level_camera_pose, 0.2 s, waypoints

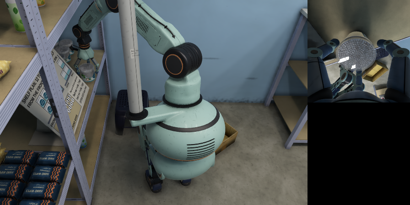R -370 848 1246, -4 100 5, 79 0 62, 100, tips 0 -60 146, 49 29 147, -49 29 147. Base. Camera 1393, 1 66 75, 100 -2 0
R407712561496600505579500562100t500500500i500500500m500500500 B500500500

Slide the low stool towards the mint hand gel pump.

R406711561496600505579500562102t500501500i502500500m498501500
